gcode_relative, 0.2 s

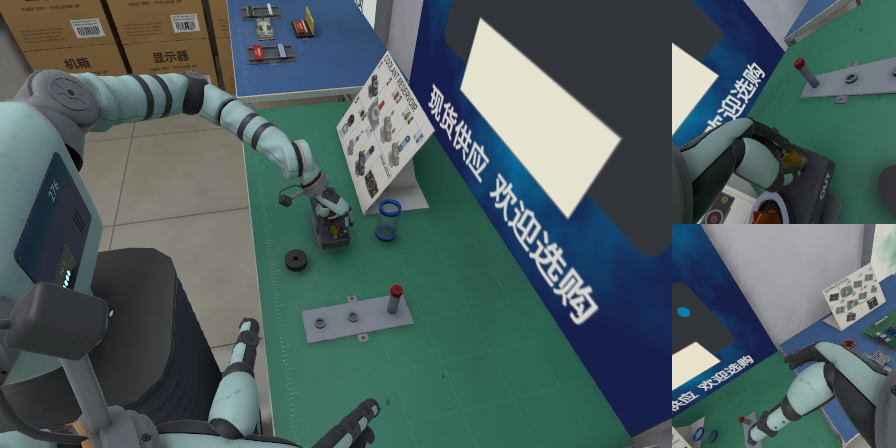R 363 -303 528, 44 75 -48, 70 -63 -33, 81, tips 13 -10 103, 18 89 104, 3 90 105. L 508 209 84, 0 0 -100, -89 46 0, 13, tips 14 -26 104, 21 -54 105, 5 -50 103. Base. Camera 352 -412 801, 17 65 -74, 98 -22 3

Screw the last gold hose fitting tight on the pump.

T1 G91 G1 X0.1 Y0.4 Z0.1
T2 G91 G1 X0.2 Y-0.1 Z-0.1 A0.2 B0.0 C-10.9 S0.0
